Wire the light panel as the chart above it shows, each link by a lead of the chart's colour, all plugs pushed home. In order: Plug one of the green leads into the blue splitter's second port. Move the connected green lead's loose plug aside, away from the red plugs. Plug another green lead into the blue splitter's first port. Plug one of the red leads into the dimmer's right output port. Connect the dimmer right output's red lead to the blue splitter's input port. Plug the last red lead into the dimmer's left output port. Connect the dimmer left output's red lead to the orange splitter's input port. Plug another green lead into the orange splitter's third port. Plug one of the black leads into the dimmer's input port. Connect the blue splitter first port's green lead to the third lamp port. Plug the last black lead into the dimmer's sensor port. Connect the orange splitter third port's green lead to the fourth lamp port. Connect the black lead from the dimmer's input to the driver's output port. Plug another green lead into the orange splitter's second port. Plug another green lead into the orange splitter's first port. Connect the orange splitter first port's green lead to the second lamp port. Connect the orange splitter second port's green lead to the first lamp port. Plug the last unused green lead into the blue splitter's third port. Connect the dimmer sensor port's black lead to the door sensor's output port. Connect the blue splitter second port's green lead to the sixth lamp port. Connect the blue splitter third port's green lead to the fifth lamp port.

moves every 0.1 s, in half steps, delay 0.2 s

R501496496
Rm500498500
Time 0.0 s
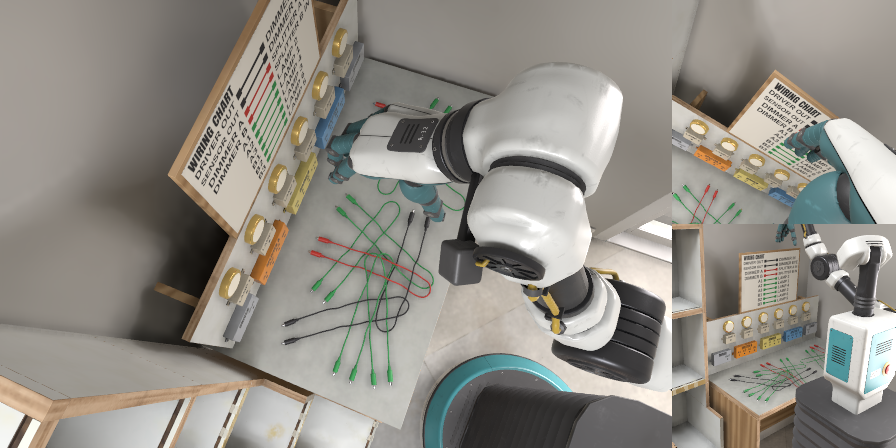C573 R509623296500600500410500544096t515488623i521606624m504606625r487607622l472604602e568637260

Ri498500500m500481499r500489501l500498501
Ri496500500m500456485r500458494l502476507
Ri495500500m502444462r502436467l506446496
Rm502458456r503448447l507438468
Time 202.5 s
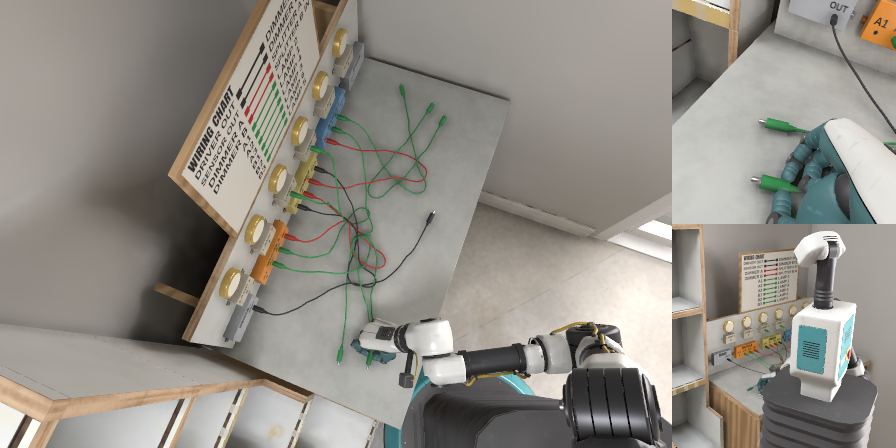C573 R505802258485593467409500542001t518534605i519557606m506544571r490540563l479540557e614751257

Rm500500497r500500497l501501498
Rt500509496i501492497m500500497r500500497l500500498
R499496498t501510495i502491496m500500497l500500498
R499492498m500500497r500501497l500500498
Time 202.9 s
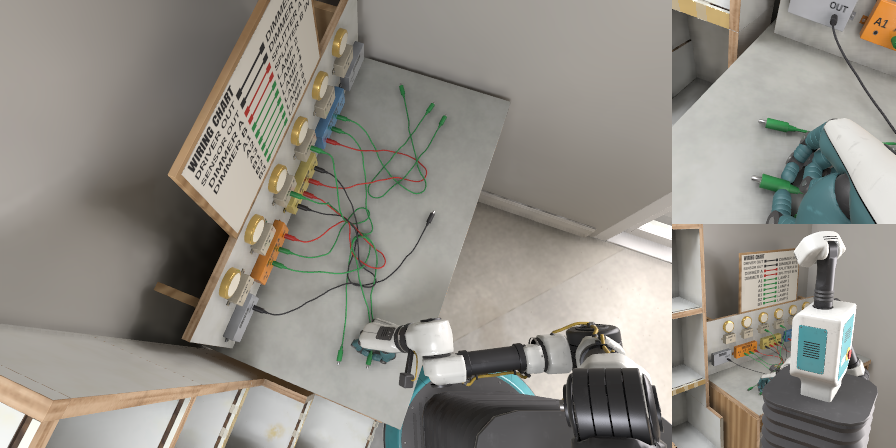C573 R505802258485593467409500542000t518535606i519557607m507544567r491540560l479540554e614751257

R499482498t500509496i501492497m500500497l500501498
R496472498t500506497i499495498m500501498
R494462502501506502500t500505498i499496499r499501499l500501499
R490452506501518502500m500501499
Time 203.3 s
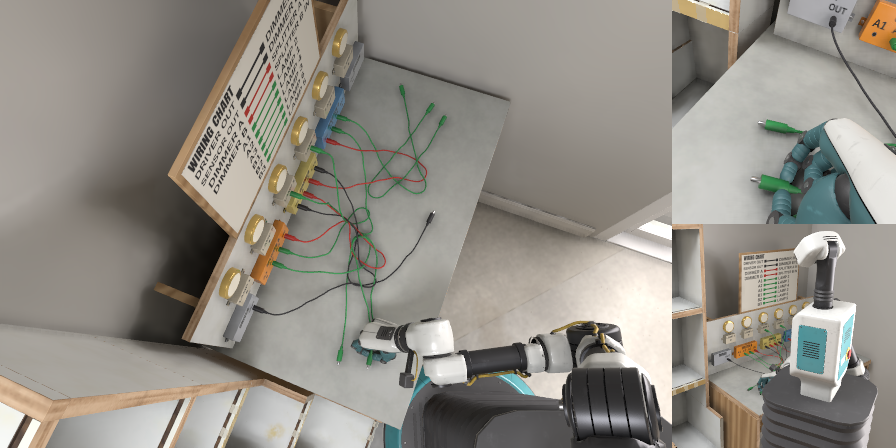C573 R505799258485593467409500542001t518535606i518557608m507544563r491541557l479541552e615750258

R479446516502532503500i501496498r499502499l500501499
R465442527502546503500
R454448539502554503500t501506497i501495497
R446452549502560506500t501507496i501494497
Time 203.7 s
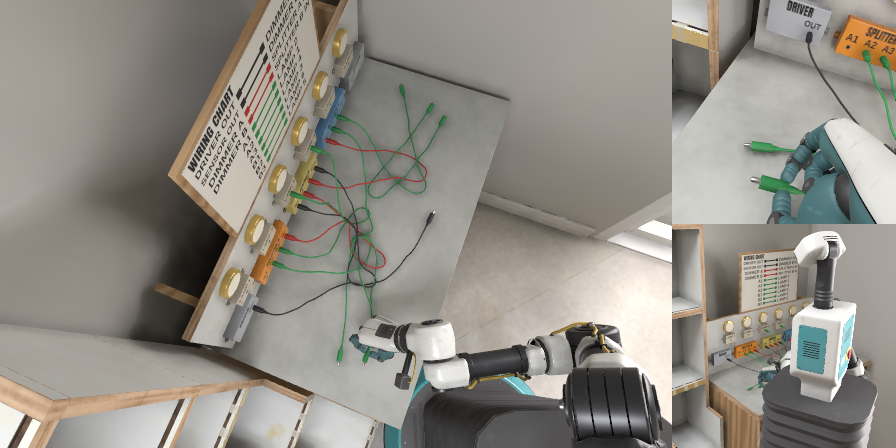C573 R502790261478593471418498557001t518535606i519557608m507545563r490542556l478542551e613752255

R441462552502562506500t501508496i501493497
R439466553500564507500t501509495i502492496
R439472553501564509500t501510494i502491495
R440476555503564508500t501511494i502490495
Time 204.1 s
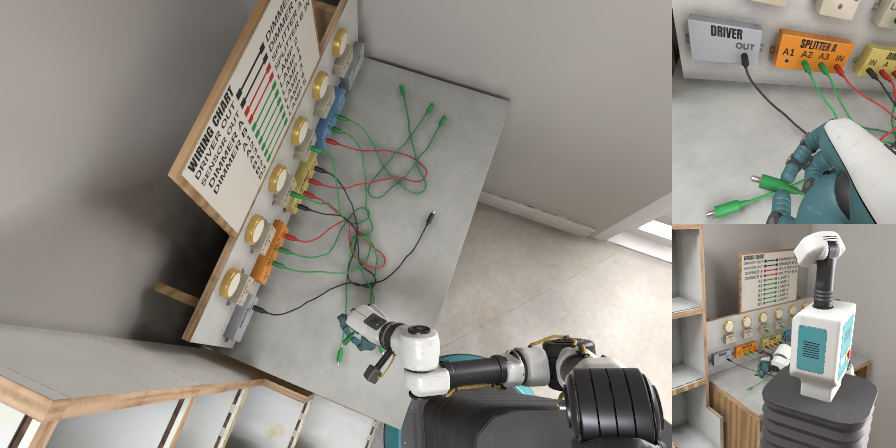C573 R491783271465592482446496584001t518535606i519557608m507545563r490543556l478542551e600757250

R437482554503562508500
R435484555504564507500
R436490552504562507500
R434492553506564506500
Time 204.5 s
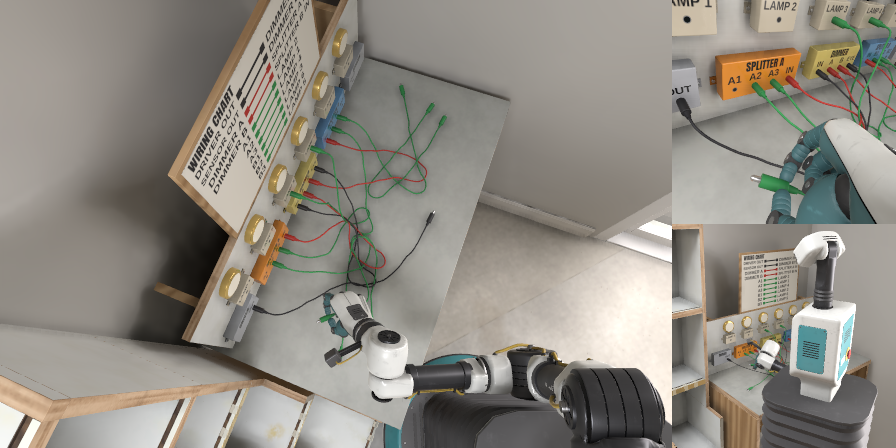C573 R479779282456590499484493599001t518535606i520556608m507545563r490543556l478542551e581759246

R434500553507562507500t500509495i500492496
R433508552509562506500i500493496
R442516546509556504500i501492496
R453518537510546501500t501511494i502491495
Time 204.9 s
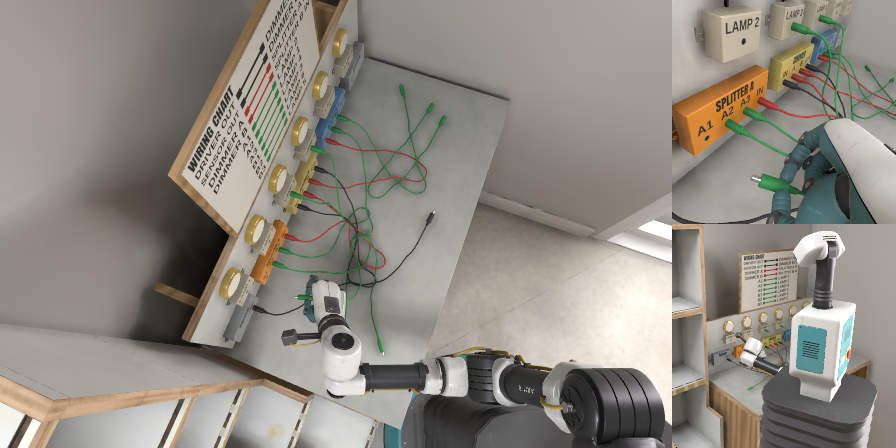C573 R467780294457588521524490596001t518535606i518556608m507545563r490543556l478542551e560756245

R467522523509532499500
R479522508504520500500t501509495i501492496
R490516499502510499500t500506497i500495498
Rt500505497i500497498
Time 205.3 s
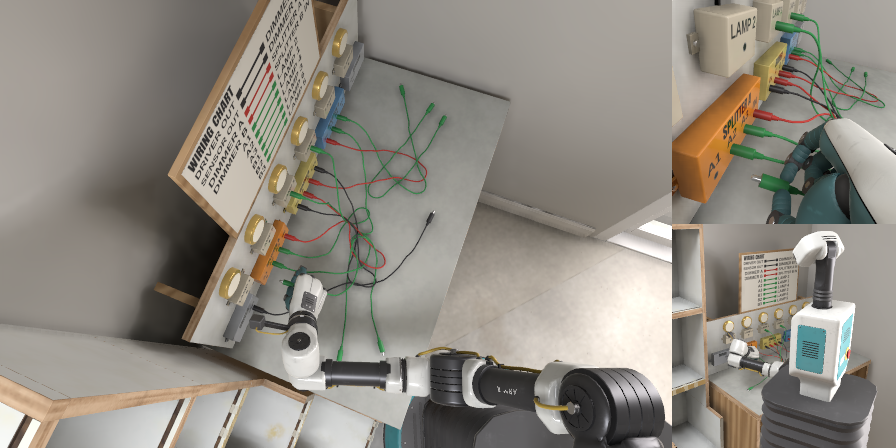C573 R460784300463586535547485587001t518535606i519557608m507545563r490543556l478542551e544749245

hold
Ri501496498
hold
hold
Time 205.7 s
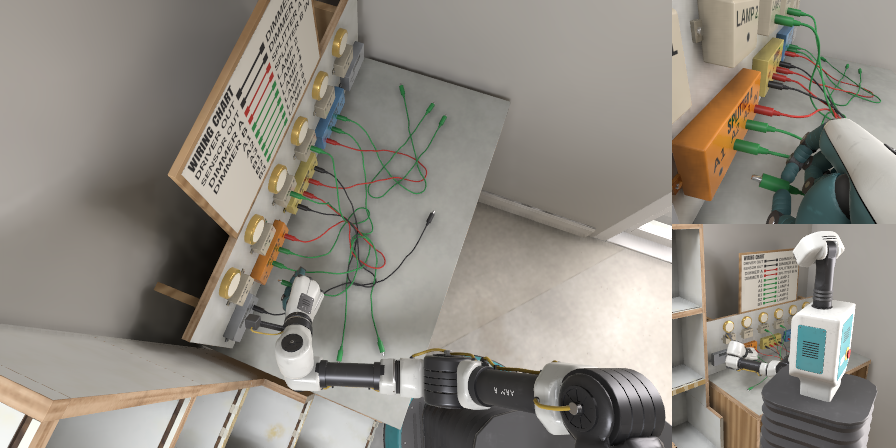C573 R459785299464586535548485586001t518535606i518558608m507545563r490543556l478542551e543748244

R501496497
R496496500
R488498503
R480498506
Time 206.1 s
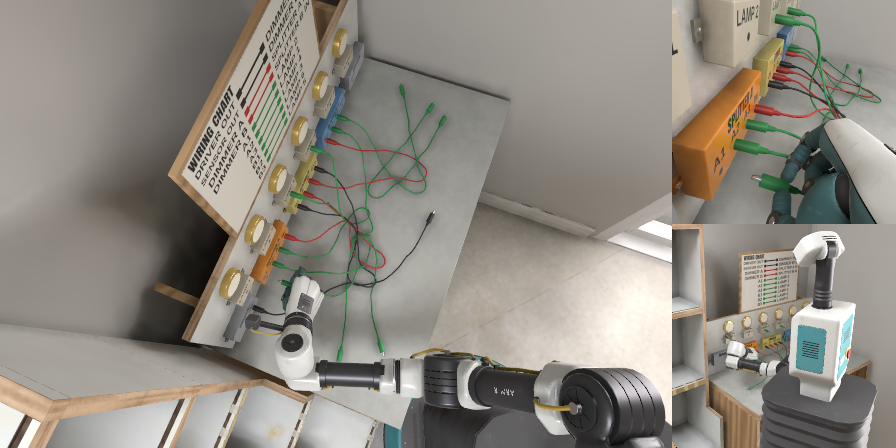C573 R459785299464586535548485586001t518535606i519558608m507545563r490543556l478542551e542748244

R477500508
R478498507
R483498506500498500500t500504498i501494497
R486496504
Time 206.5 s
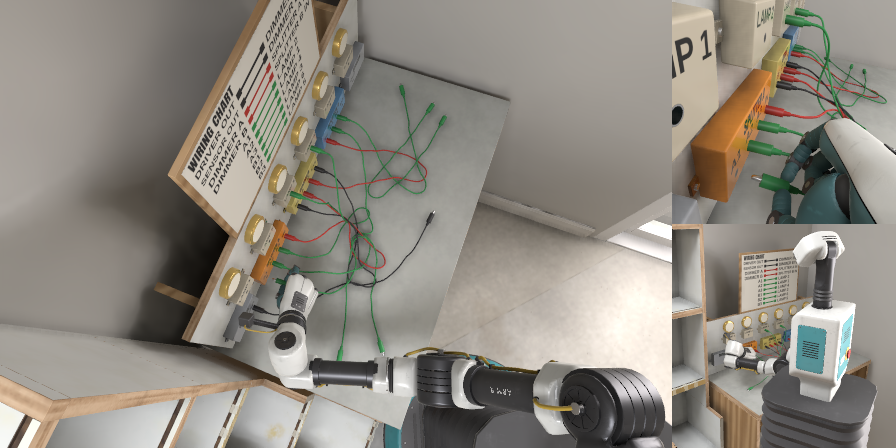C573 R455786301464586535548484586001t518535606i519558608m507545563r490543556l478542551e538745245

R488494503
R491490501
R493482500
R496480498
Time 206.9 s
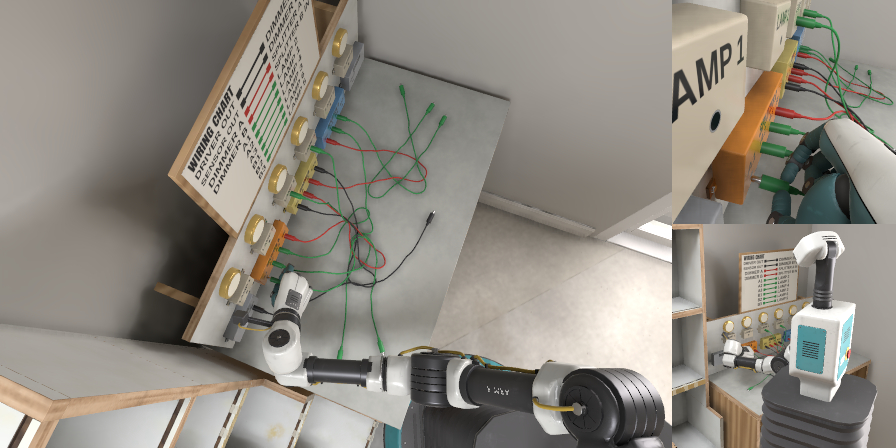C573 R452785302464586535547484587001t518535606i519557608m507545563r490543556l478542551e535744245

Rt501506498
R498492497t501507497i501493497
Rt501508496i501492496
Rt501509496
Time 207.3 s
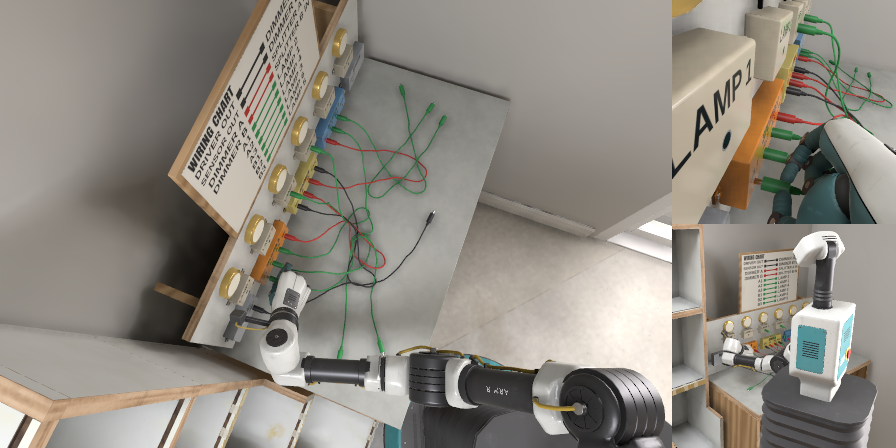C573 R452784302464586535547484587001t517535606i519557608m507545563r490543556l478542551e535743245

Rt502510495i502491495
R497494499500498500500t502516491i503485491m500500501l500499501
R494494502500494500500t503521487i504481486
R489494502500492500500i504480486
R488494503500492500500t503521487
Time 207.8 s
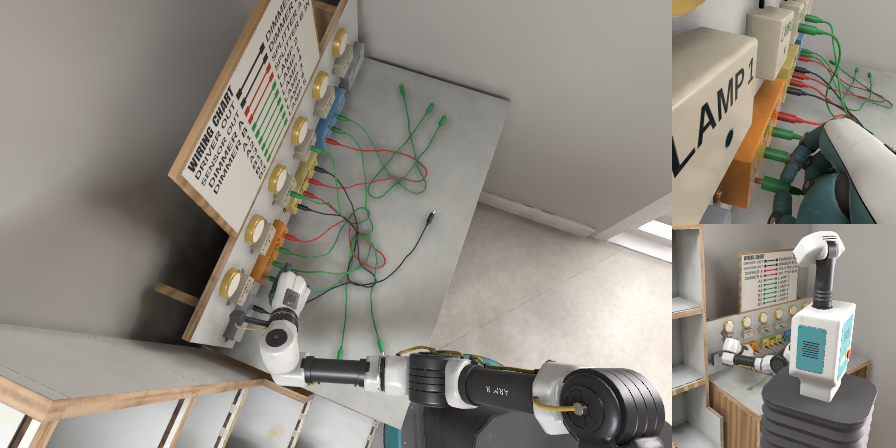C573 R451784302464587535546484587000t517536606i519557608m506545563r490543556l478541551e535743245

R486494504500494500500t504521487m500500499l501501499
R483494506
R482494505
R483494504
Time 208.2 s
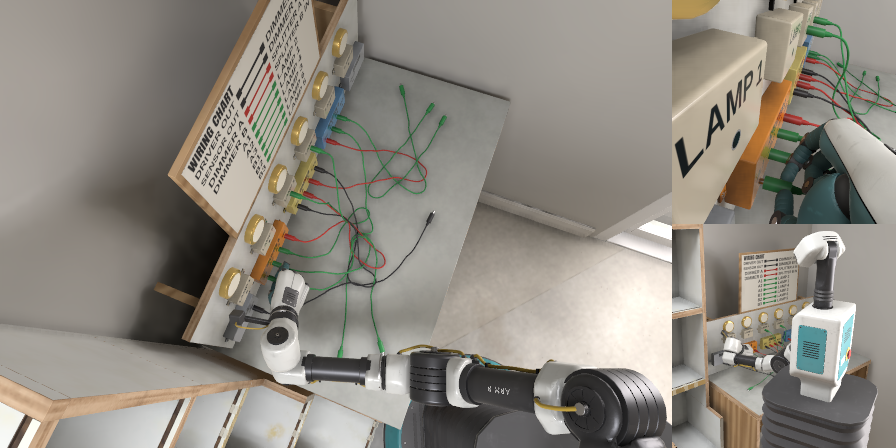C573 R450784302463587533543484589000t516536606i518557608m507545563r490543556l478542551e535743246

hold
hold
hold
R494494499t503511494i503488493
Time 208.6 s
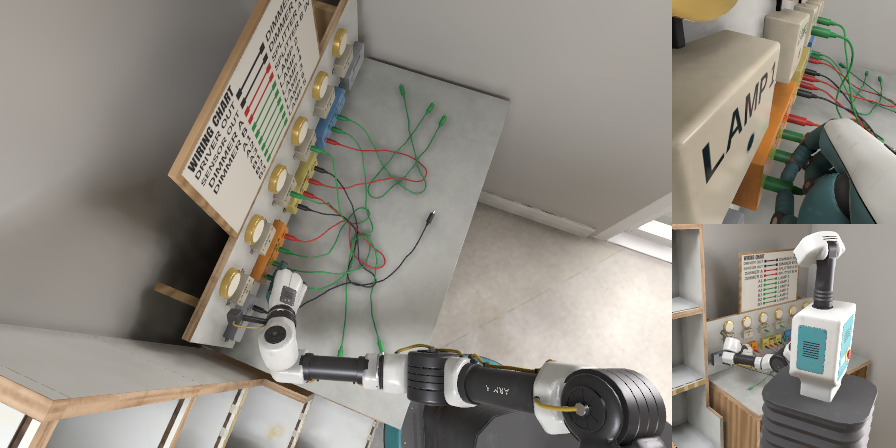C573 R449784303463587533543484589000t515536606i518557608m507545562r490543556l478542551e534742246

R499494498t499500500i500499500
Rt500498500i500502500
Rt500496500i500504500
Rt501496501i500504500
Rt500497500
Rt500499500i499503500m500499502r500499502l500499501
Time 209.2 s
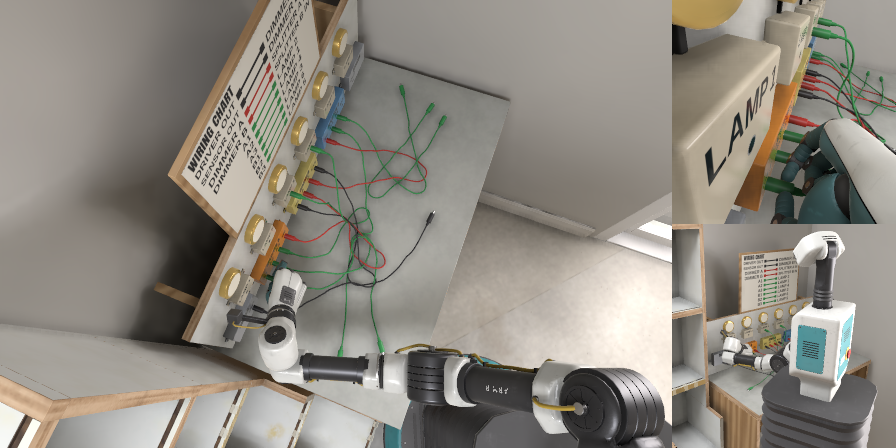C573 R449783303463587533543484589004t515533606i518560608m507545562r490543556l478542551e534743246

R505494497t501498500i499504500m500499504r500500503l500498503
R505490497i499503499m500499506r500499503l500499503
R506484494t502498500i500503499m500500506r501497504l501498505
R508474490i500501499m500500506r500498506l501499504
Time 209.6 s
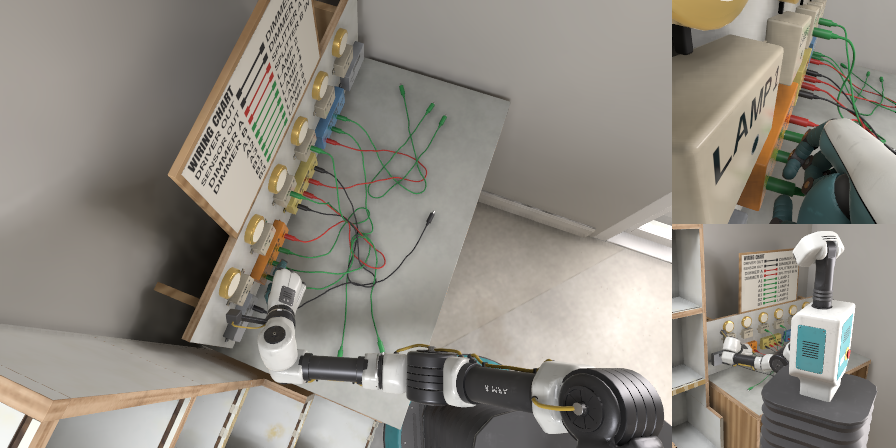C573 R449783303463587533543484589008t516531606i518564608m507544565r490542558l478541553e534743246

R515466486500498500500m500500505l500500503
R524468485496486500500i500499500m500500504l500500502
R535474485489474502500r500500502l500500502
R550482485487456501500r500500502
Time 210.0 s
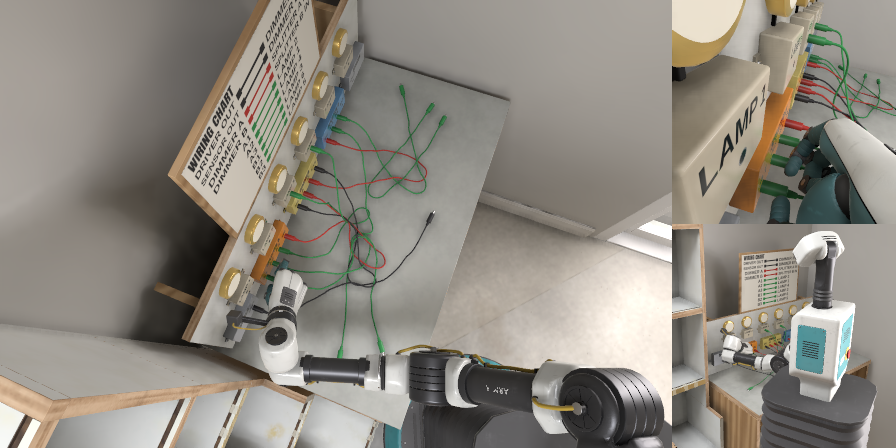C573 R451779301462587532542485589010t517530606i518566607m507544572r490540564l478540557e538745246

R559484481487444501500
R566488477487430499500
R566490477490424495500l501499501
R564492474496418490500
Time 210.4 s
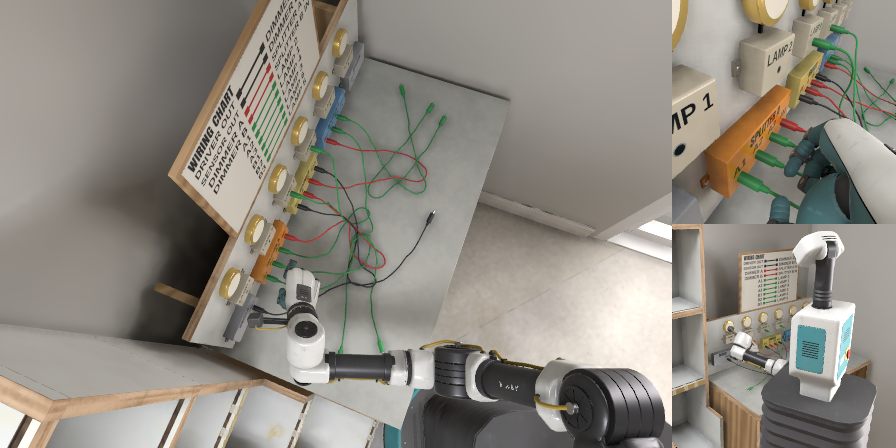C573 R461776297455589510509494599010t517529606i518565607m507544574r490540566l478540559e557754252

R559494474501418487500
R555496470504418483500
R552500470504420481500
R549504469505420478500
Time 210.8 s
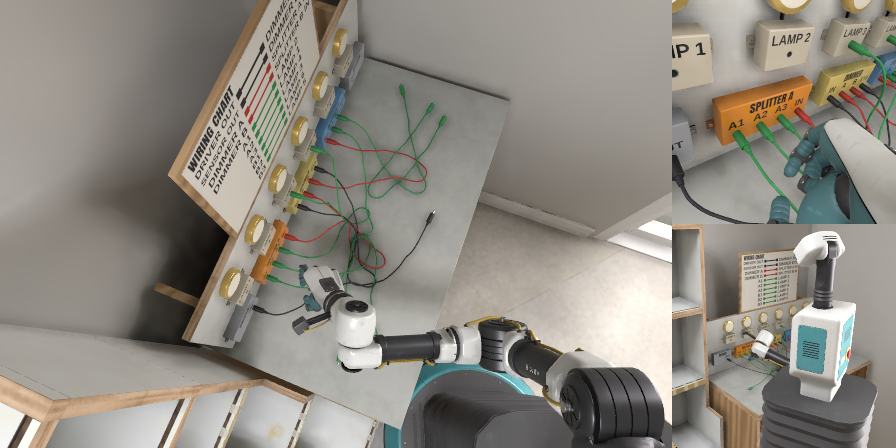C573 R471776292461591489464496593010t517529606i518565607m507544574r490540566l479539560e578754267

R546508468505420478500
R545510469505420478500
R545514469505420478500
R546518471502420477500
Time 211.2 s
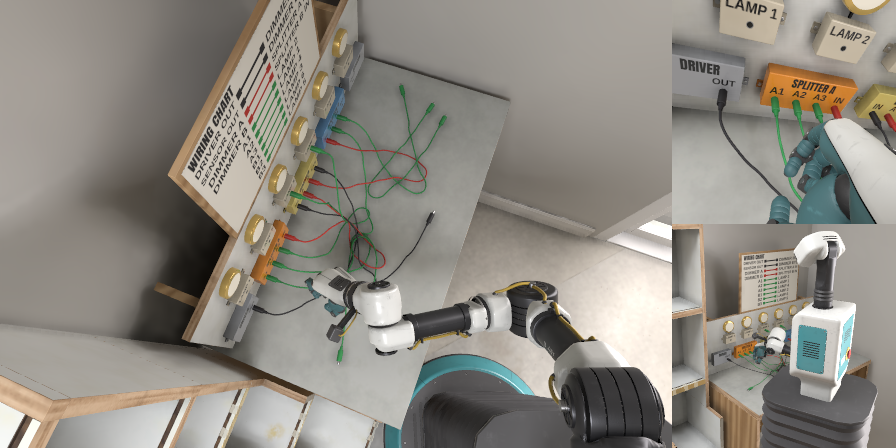C573 R481777286483596478422501563010t517529606i518565607m507544574r490540566l479539560e589745284

R546520471499420479500
R548524472494420483500
R549524473491420486500
R553528476486422492500
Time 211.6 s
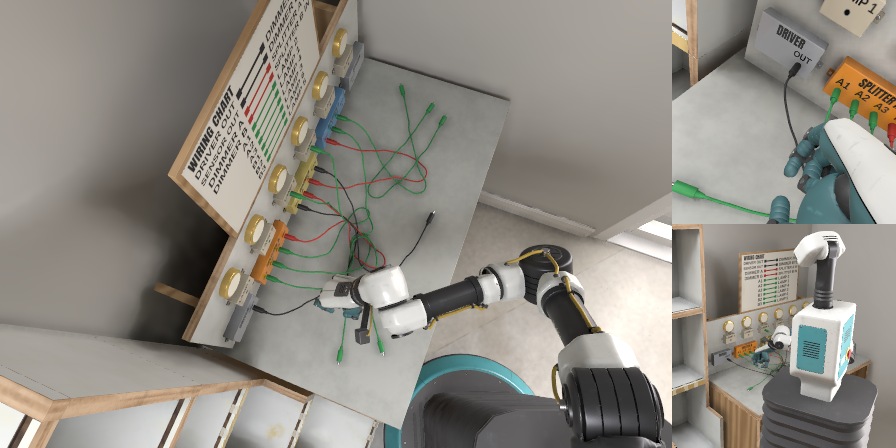C573 R491781280508597477402512516010t517529606i518565607m507544574r490540566l479539560e591733297

R555530475481422500500
R550532478479434508500
R539534483478448514500
R526530488482466516500
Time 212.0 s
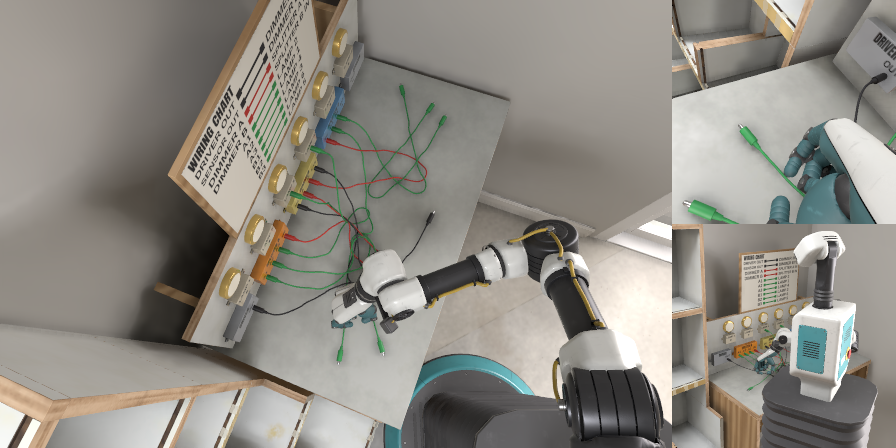C573 R502787275524594477407515465010t517529606i518565607m507544574r490540566l479539560e591725304

R515526493485478514500
R507516496491490508500
hold
hold
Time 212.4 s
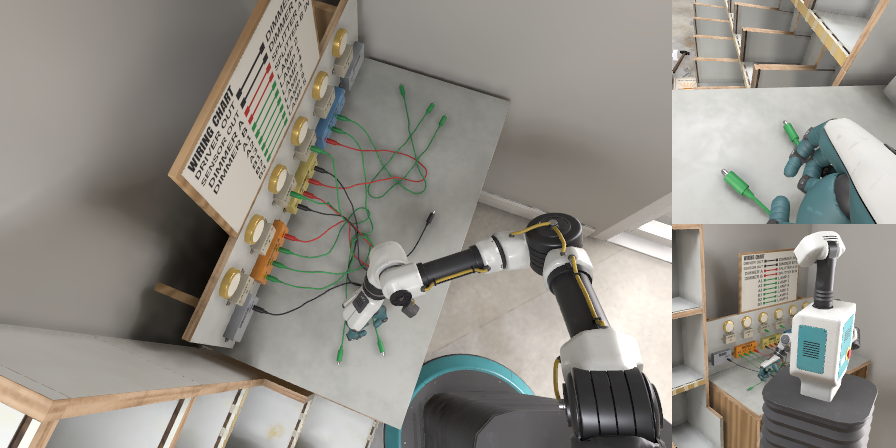C573 R506792273520594471417501445010t517529606i518565607m507544574r490540566l479539560e592725304

hold
R511506484
R520514468
R527520457
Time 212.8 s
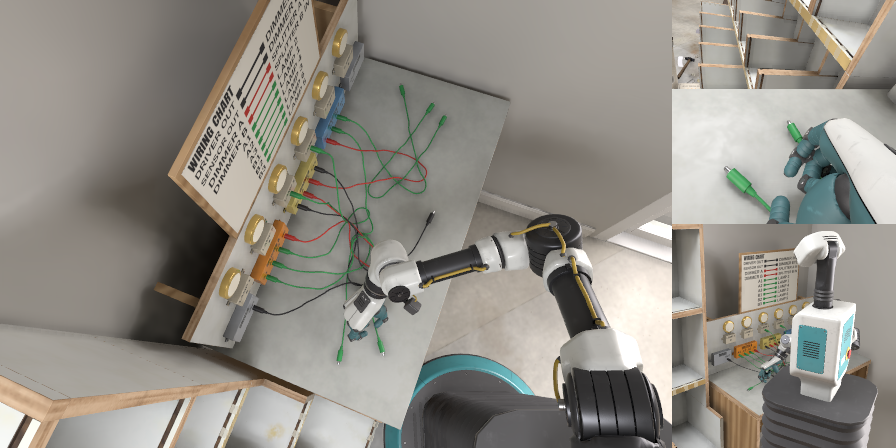C573 R507793272520593470417500445010t517529606i518565607m507544574r490540566l479539560e592725303

R525520461
R518520472
R508522486
R500520496
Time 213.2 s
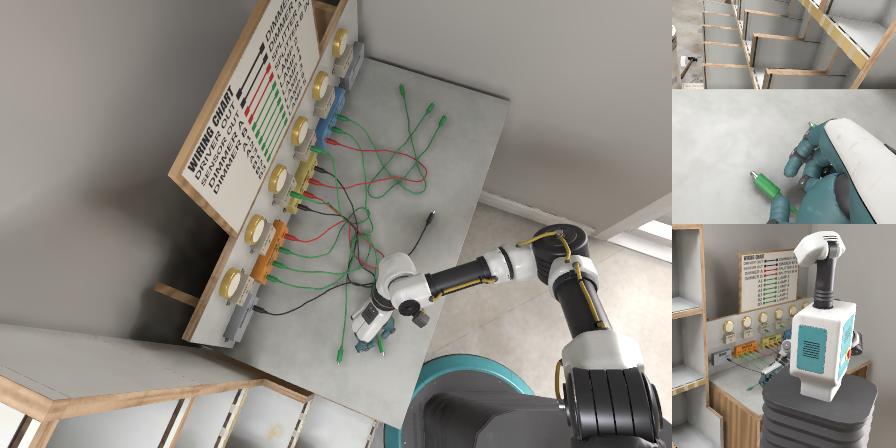C573 R511798265520593470417500445010t517529606i518565607m507544574r490540566l479539560e597730299

R497518499
R497510499
R499506498
hold
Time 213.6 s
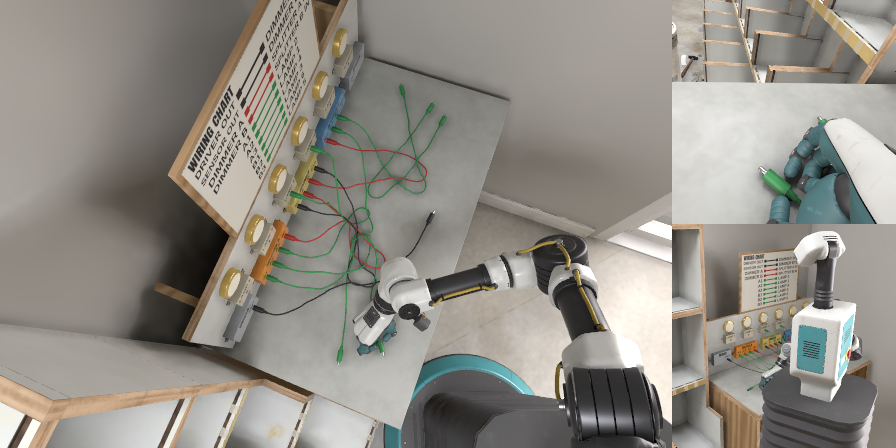C573 R511801265520593470417500445010t517529606i518565607m507544574r490540566l479539560e597734296

hold
hold
Rt500504501i500496501
hold
Ri501495500
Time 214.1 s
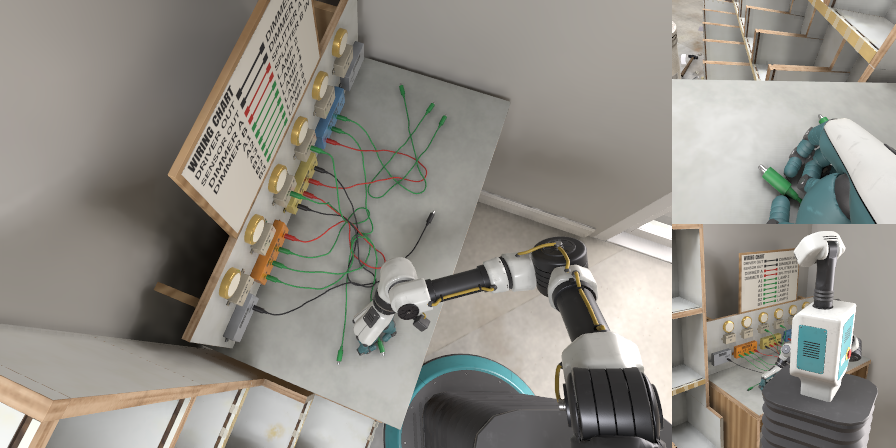C573 R511802265520593470417500445009t518530606i518564608m507544574r490540566l479539560e597734295

Rt500503500i501495500
Ri501495500
Rt500499500i500499500
Rt500501498i500497498m500500499r500500499l500500499
